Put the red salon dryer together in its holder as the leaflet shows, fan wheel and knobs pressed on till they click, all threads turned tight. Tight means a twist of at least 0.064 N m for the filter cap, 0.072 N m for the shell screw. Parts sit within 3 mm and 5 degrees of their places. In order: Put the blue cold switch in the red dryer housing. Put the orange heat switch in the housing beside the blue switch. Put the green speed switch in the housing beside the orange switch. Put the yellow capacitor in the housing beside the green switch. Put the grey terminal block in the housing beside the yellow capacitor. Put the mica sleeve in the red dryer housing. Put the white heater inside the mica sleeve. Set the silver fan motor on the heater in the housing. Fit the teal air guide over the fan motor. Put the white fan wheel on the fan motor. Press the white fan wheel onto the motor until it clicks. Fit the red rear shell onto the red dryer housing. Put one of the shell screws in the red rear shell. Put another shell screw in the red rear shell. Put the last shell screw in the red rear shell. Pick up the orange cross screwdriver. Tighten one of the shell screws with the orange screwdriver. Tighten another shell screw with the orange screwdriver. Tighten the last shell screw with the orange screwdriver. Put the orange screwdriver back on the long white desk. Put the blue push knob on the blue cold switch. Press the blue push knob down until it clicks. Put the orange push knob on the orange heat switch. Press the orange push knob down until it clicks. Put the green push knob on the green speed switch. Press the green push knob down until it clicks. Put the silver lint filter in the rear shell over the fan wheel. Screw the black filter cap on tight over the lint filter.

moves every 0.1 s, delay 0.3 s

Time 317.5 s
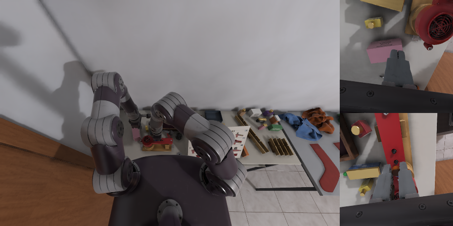C556 R480699327501600501498501400014e501578308 L444694349500600500498500400000e446571328 E500556

hold
L502499499
R502499499 L503499499
hold
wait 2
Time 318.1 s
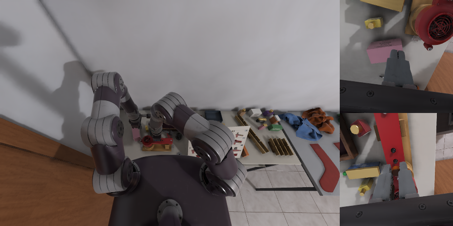C556 R480699327500600501498501400014e501578308 L445694349500600500498500400000e447571328 E500556

R501503500
R501507501499500501500
R501509501
R501510500
R501509498
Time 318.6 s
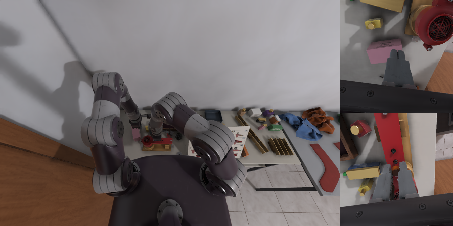C556 R481700328500600501498501400014e500580309 L445694349500600500498500400000e447571328 E500556

R501508498
R501507499
R501505499
R501502499
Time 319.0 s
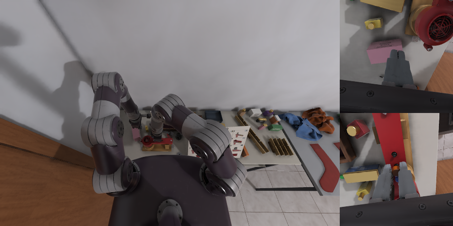C556 R481705328500600500498500400014e500583310 L445694349500600500498500400000e447571328 E500556

hold
hold
R501500499
R501500499500500500510
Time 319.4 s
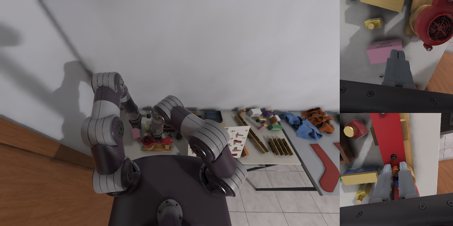C556 R481707328500600500498500400014e499585310 L445694349500600500498500400000e447571328 E500556

R501500499500500500506
hold
R500496500
R501493499
R501492499
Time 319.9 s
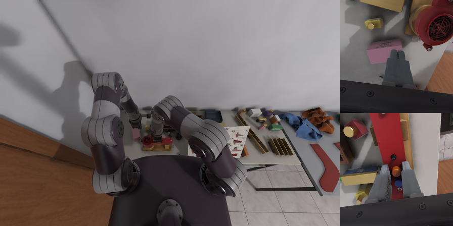C556 R481707328500600500498500400020e499585310 L445694349500600500498500400000e447571328 E500556

R501493499
R501496499
hold
R500499500500500500480
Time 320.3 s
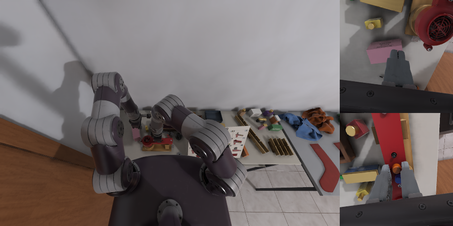C556 R481704328500600500498500400020e500582310 L445694349500600500498500400000e447571328 E500556

hold
R501499499
hold
hold
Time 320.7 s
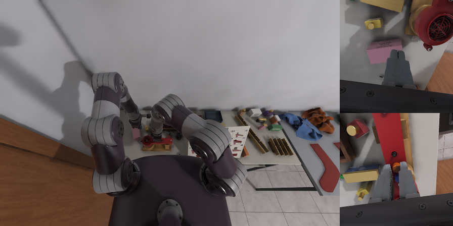C556 R480704328500600500498500400000e500582310 L445694349500600500498500400000e447571328 E500556

R501502499
R501504499
R501506499
R501509499
R501511499
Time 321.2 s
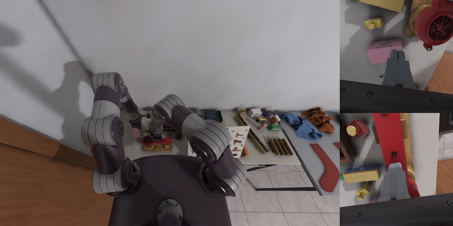C556 R480705328500600500498500400000e500583310 L445694349500600500498500400000e447571328 E500556

R501513499
hold
hold
hold
